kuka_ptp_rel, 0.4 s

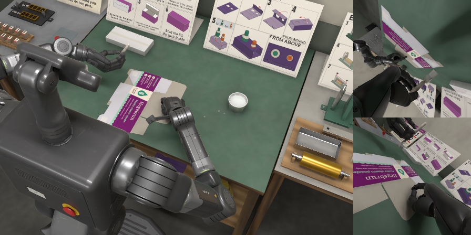R joints 24 26 -44 104 27 -53 16, 466 -45 795, 14 17 -98, 81 54 21, 0, tips 32 78 95, 28 109 122, 5 40 64, -10 38 59, -22 37 54. L joints 46 59 -58 97 116 -31 -168, 554 203 934, 91 -40 -14, 41 75 53, 8, tips 15 -34 125, 21 -58 125, 4 -57 125, -12 -53 121, -28 -54 110. Torso joints 311. Base. Camera -319 -427 1976, 54 24 -81, 42 -91 1

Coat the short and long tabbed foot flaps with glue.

R: SET_index({index_x -0.4, index_y 2.5, index_z -0.9})
L: PTP_REL {A1 1.01, A2 1.95, A3 3.68, A4 -6.52, A5 11.63, A6 -17.87, A7 1.44}
L: GRIP(0.0)
